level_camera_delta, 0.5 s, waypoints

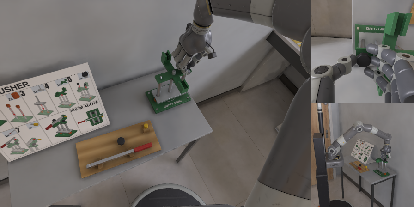R 176 580 518, 0 100 0, -91 0 -42, 27, tips 0 -23 175, 30 17 175, 0 28 178, -30 16 175. Base. Camera 804, 6 87 49, 100 -7 0

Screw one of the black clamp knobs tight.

R498500498500607500486t500502500i500505502m500493498r500506502 B500500500
